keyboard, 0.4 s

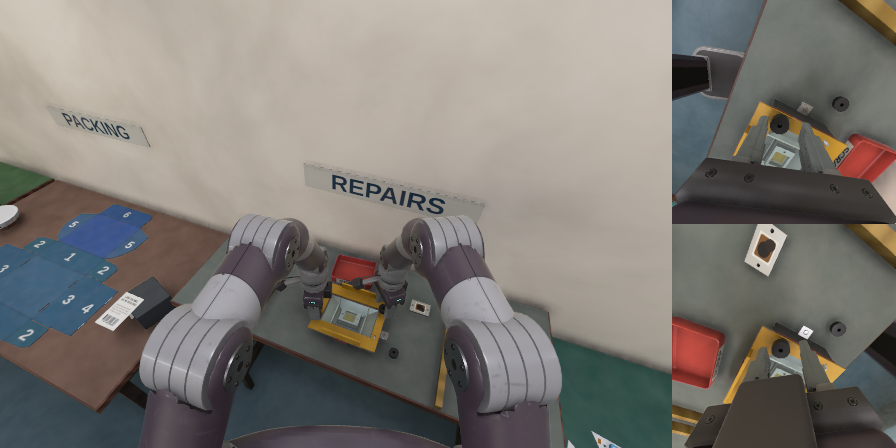R 142 775 465, 0 100 1, 32 1 -95, 43. L -57 775 460, 0 100 1, 6 -1 100, 44. Base. Camera 1842, 0 69 72, 100 0 0

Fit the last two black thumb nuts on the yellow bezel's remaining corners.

R> d12 r7 s58 q39 l1 L> a15 r7 w58 q41
